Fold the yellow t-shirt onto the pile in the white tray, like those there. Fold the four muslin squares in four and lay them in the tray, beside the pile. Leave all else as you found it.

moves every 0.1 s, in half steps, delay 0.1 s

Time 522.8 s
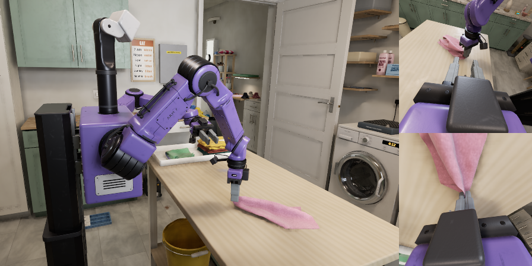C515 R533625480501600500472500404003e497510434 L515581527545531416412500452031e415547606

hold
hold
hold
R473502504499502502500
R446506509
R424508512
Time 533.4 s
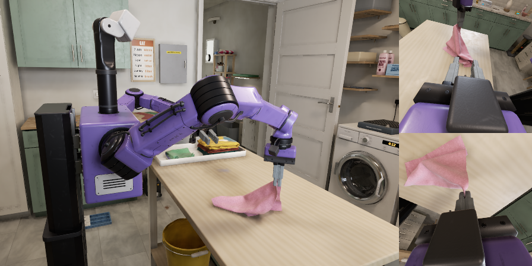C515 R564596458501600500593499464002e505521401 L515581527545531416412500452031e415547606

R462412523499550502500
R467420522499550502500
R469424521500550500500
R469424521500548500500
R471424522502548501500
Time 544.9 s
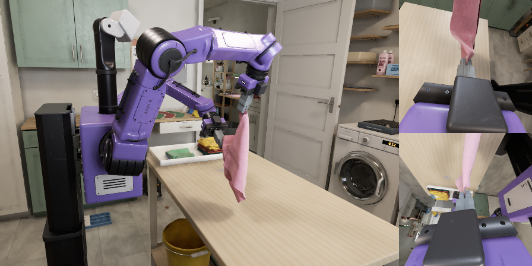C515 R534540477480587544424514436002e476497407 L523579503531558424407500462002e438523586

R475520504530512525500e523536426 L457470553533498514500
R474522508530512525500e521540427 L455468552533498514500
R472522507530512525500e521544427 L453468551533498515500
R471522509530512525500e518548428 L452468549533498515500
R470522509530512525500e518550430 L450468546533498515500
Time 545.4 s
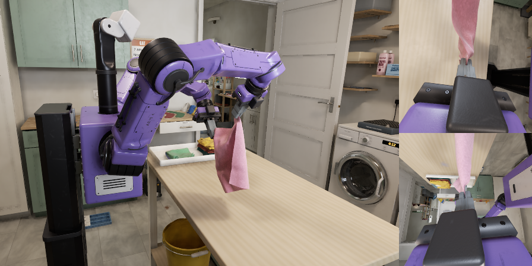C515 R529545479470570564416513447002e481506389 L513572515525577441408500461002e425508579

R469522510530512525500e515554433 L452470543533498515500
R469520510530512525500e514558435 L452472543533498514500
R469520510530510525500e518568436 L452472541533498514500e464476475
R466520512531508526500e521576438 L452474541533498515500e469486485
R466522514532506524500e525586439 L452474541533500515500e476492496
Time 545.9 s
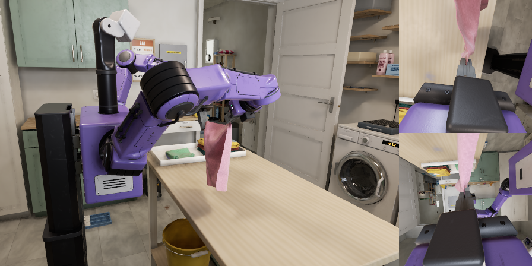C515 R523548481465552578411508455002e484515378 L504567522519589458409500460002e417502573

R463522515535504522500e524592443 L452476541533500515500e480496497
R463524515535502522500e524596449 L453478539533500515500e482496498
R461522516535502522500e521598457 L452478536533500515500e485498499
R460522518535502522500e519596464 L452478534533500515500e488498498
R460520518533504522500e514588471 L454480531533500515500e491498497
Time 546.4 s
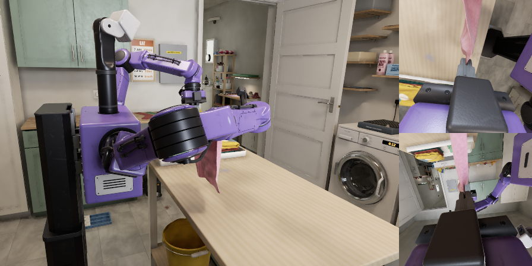C515 R515554484460524589409504458002e490537366 L494562531508598480409500459002e412501573

R463520517531502521500e510572478 L459484528532500513500e494496494
R467516516528502518500 L464486524528500512500e496496492
R472514514523502514500 L471490517522500510500e499496496
R480510510516502510500 L479492512516500508500e501498498
R487506506 L487496506
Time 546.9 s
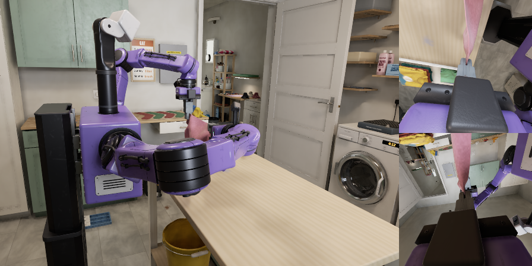C515 R508557487460503591408501460002e491546363 L487559535501600497409500459002e411501572

R495502502505500504500
R497500501501500503500 L497500501
hold
hold
hold
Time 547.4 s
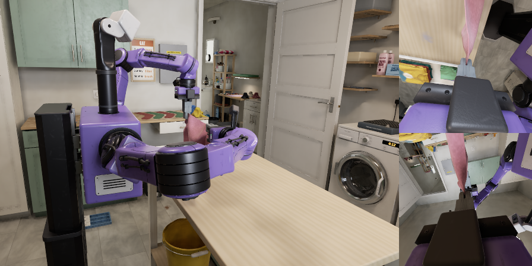C515 R507557488460500592408500460002e491548363 L486559536500600500409500459002e411501572

hold
hold
hold
hold
hold
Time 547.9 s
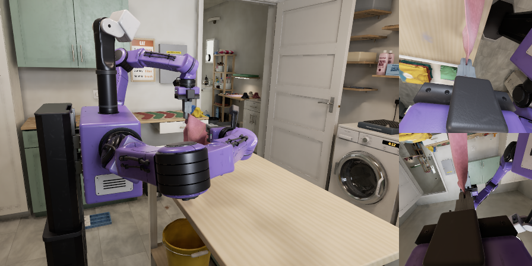C515 R507557488460500592408500460002e491548363 L486559536500600500409500459002e411501572

hold
hold
hold
hold
hold
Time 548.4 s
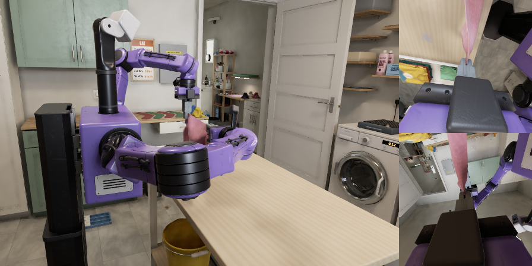C515 R507557488460500592408500460002e491548363 L486559536500600500409500459002e411501572

R500504494 L497502509
R501506490 L495504515500502500500e498512518
L495504515e497512520
R502502494 Le501510515
hold
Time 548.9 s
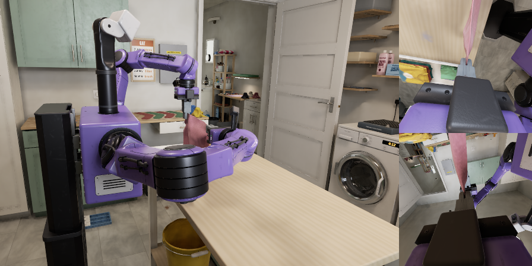C515 R507558487460500592408500460002e491549362 L486559537500600500408500460002e410502574

hold
hold
hold
hold
hold
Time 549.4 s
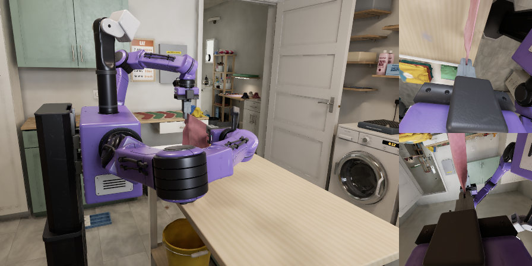C515 R508558486460500592408500460002e490549362 L485559538500600500408500460002e410503575

hold
hold
hold
hold
hold
hold
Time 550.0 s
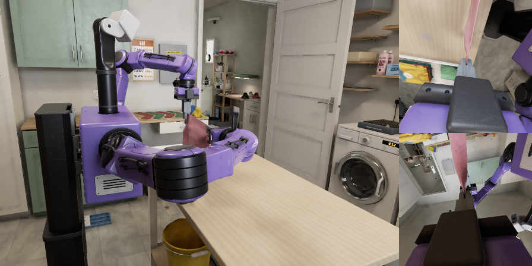C515 R508558486460500592408500460002e490549362 L485560538500600500408500460002e410503575

hold
R500510500499500502500 L500510500499500502500
R502524501499500504500 L499524502499500504500e516512514
R506542502497500509500 L505542504497500509500e531522526
R515554505494502513500 L513552506495498513500e547532535
R528552512493502514500 L525552513495498515500e560536533
R540546518492504516500 L538546517492498516500
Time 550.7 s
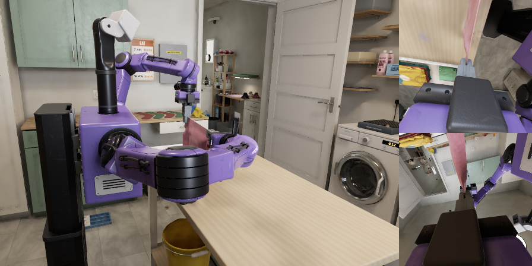C515 R509564487460500592408495460002e493549364 L486566538495600498408494460002e417507580

R549538523492506516500 L550538521493500514500
R553532524491508514500 L555532525493500514500
R557528526492508512500 L557530526494500513500
R559526526492510510500 L557528526494500511500
R559526526494510511500 L559526526495500509500
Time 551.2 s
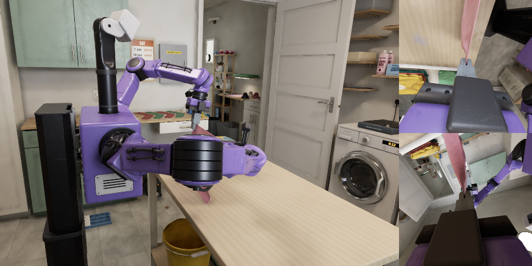C515 R519571491464501593408483464002e500545371 L496573543484598493410483460002e430511580

R559526526494510511500 L559524526497500509500
R559526526495508509500 L559526526497500508500
R559528525496508507500 L559528526498500506500
R559530525497508503500 L559530525
R559532526498508499500 L559532526
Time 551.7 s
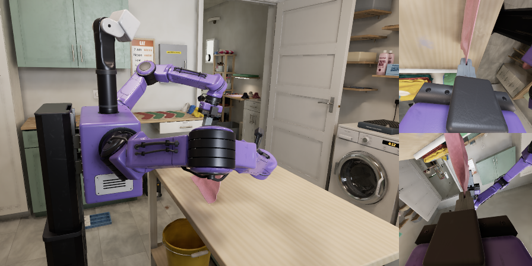C515 R530576496468502595408477470002e505544378 L507578547478597491411477461002e439515577

R559534526499508497500 L557534526
R557536526499508497500 L557536526501500498500
R557538524499508497500 L557538526
R557538524499508497500 L557538524501500496500
R557538524501508496500 L557540524502500494500
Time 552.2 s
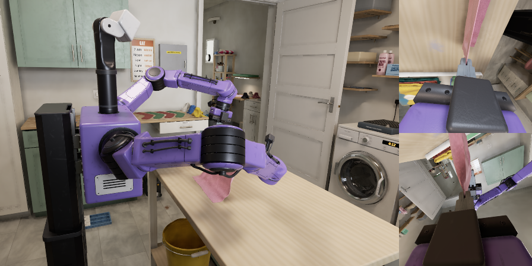C515 R541583501473503596406477474003e512546387 L519585553478597491411476461002e449521574

R555540525502506494500 L555540525503500492500
R555540525503506491500 L555540525506500489500
R553540524504506489500 L555540525506500487500
R554540523505506487500 L555540525507500486500
R554542523505504487500 L553540524507500486500
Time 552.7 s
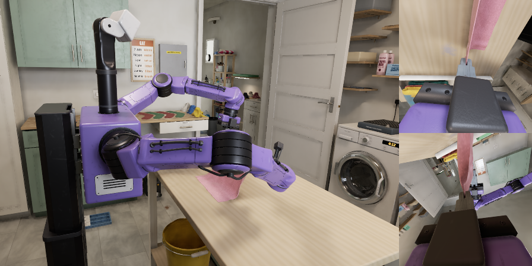C515 R553591506477503597404482477003e517551396 L530593557483598493410481461002e457528571

R550540521505504487500 L549538523505500485500
R542536519504504489500 L544534519505500487500
R533528515505504491500 L535528516504500489500
R524520510503504492500 L524520510
R515512505502502494500 L514512507504500495500
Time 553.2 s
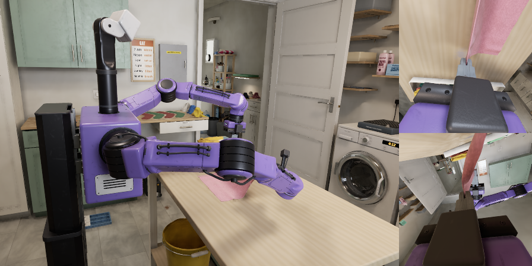C515 R562599510479502598403491479003e521558405 L540600562491600496409490460002e462533570

hold
hold
L500500500
hold
hold
R494500498502498494500 L498500499502500494500
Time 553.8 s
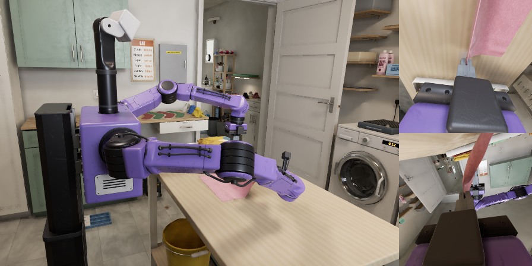C515 R564600511480502598402493480003e521560407 L542602563493600498409493460002e463534569

R489502496504494489500 L494502498503500491500e481488519
R482504492506488481500 L491504497506502483500
R476504490509482474500 L486506493508504477500
R470506488510480470500 L482508492509504474500
R467506486511478468500 L478508490509504474500
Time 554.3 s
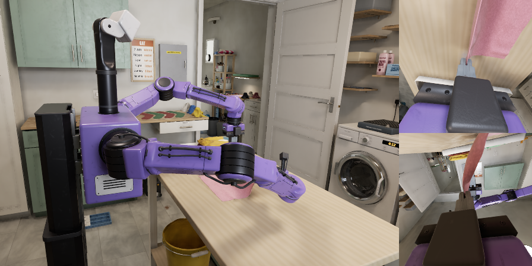C515 R561601510472500596404507472002e521561407 L540603562504600502408505461002e457530574

R467508486510478465500 L476508490509504474500
R467508486510478465500 L474508489511504474500
R467510486508478465500 L474508489511504474500
R467508486507478467500 L472508488508502475500
R465508486505478466500 L470508488508502477500
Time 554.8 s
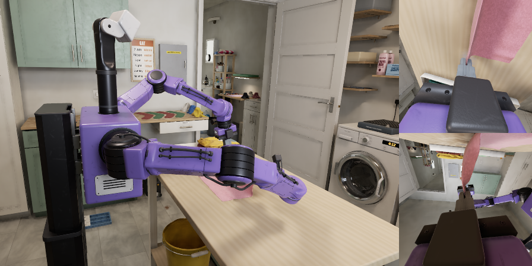C515 R554603507458503591414531459002e521562407 L535605560522597509410524464002e447522578

R465508486503480465500 L467508486507502479500
R465510486502480463500 L465508486507502479500e465472505
R465510486502480463500 L463510485506500481500e466472501
R465510486500480462500 L463510485506500481500e470472496
R465512486500480464500 L463510485508500482500e472470488
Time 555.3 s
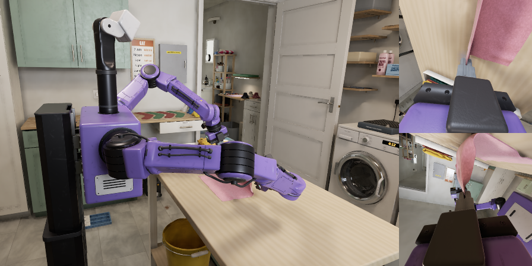C515 R548604504449512585429550451002e521560407 L529606557535593513414537466002e441517579

R465512486500480464500 L463510485509500480500
R467514486502480465500 L465512486509500480500
R467516486500482462500 L467514486509500480500
R466520488498484461500 L467516486507500479500
R468522489497486459500 L467522486507500479500
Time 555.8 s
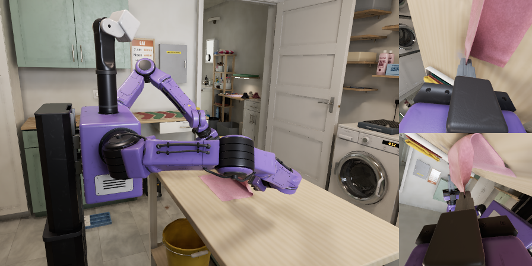C515 R541607502443525578451565443002e520556405 L522609555547586519420551469002e436511575

R468526487497488459500 L466524488508500477500
R468528487497488459500 L468528487510500478500
R468532487497490461500 L470530488510500478500
R472532488497490461500 L472530488508500477500
R474534489497490461500 L474530489508500477500
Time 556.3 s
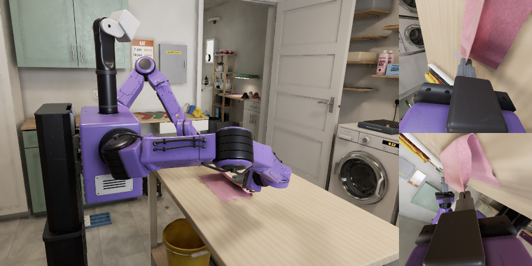C515 R534614499447544573477575438002e518549401 L515615552560576524429565473002e438510573

R474534491499490460500 L474530489508500477500
R474536491499490460500 L475532487508500477500
R474538491501494460500 L475536487508500477500
R474542489501496460500 L475538487507500479500
R478540490502498463500 L476536490506500481500
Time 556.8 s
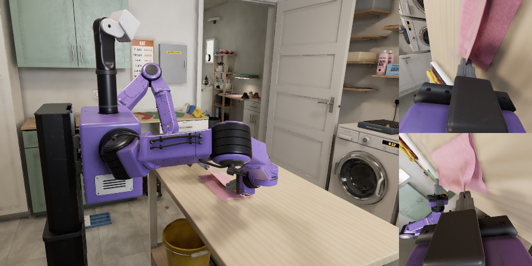C515 R529620497456556570500578437002e517546398 L510621550570566528439575476002e443516576

R482534492501498466500 L482532492505502485500
R487526495501498473500 L487524494504502489500
R491520497501498479500 L491518495503500491500
hold
L497506497501500496500
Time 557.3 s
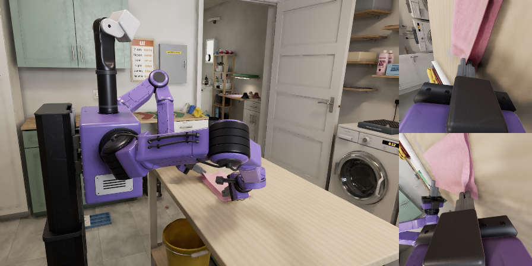C515 R526627496468564570517577438002e515545394 L507627549576558530446582479002e451525576

L500502500
hold
hold
L500500500
R497498501 L502498501
R493494502 L506492502
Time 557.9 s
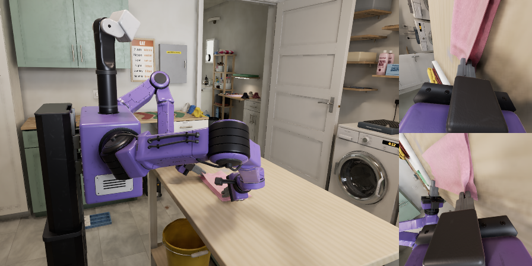C515 R526627496468564570518577438002e515544394 L507627549577557530447582479002e451525576

R490490505500500500514 L507488504500500500514
R490486509 L509486505
R492488510500500500513 L509488505499500502513
L506492502499500504500
R501494498 L498494499497500508500
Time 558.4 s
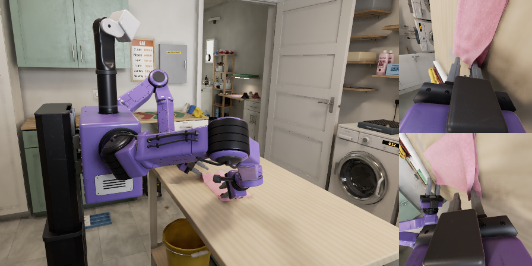C515 R524625497468564570518577438026e515543394 L508625549576558530446582479026e450523576

R505496485 L485494495496500511500
R510496472 L471494492494500517500
R515494463 L460494488493500521500
R516490459 L457492490489500526500
R516484461 L462488493490500524500
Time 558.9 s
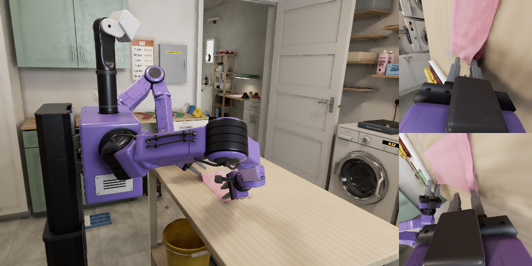C515 R526624492468564570518577438026e513543391 L503624548569567527437574476026e444518576

R513482468 L476488496492500518500
L486492497496500511500
hold
hold
R501500498
